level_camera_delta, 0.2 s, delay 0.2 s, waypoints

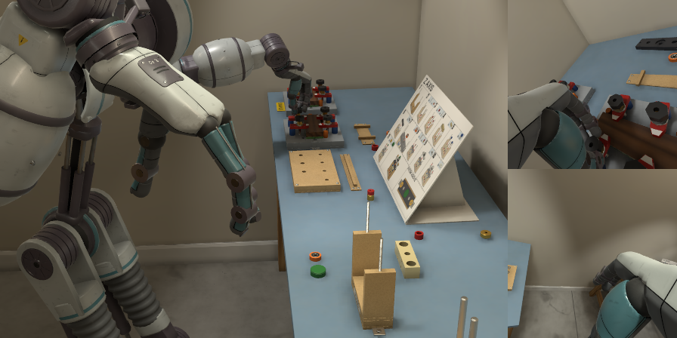R -80 345 672, 1 100 0, 85 -1 -53, 119, tips 21 -14 152, 30 130 154, 6 130 155. L 122 805 2201, -2 100 0, -58 -1 -82, 22, tips 22 -35 153, 34 -77 154, 9 -79 154. Base. Camera 1696, -1 42 91, 100 3 0

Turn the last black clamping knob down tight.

R500499500500500499500t500500500i500500500m500500500 L502501500499568500485t502476492i499510497m500512495 B500500500
